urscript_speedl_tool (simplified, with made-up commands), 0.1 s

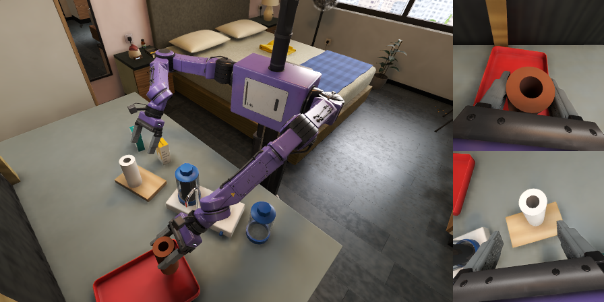R -303 636 682, -35 81 -47, -79 1 61, 92. L -163 683 281, -74 54 -41, -49 0 87, 62. Base. Camera 834, 3 69 72, 100 -4 0

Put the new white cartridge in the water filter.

right: speedl(in_tool([0.051, 0.019, 0.046, -0.10, -0.04, 0.08]), a=5)
right: rq_move(4)
left: speedl(in_tool([0.000, 0.003, 0.004, 0.00, 0.00, 0.00]), a=5)
left: rq_move(115)
set_base([0.000, 0.000, 0.00])
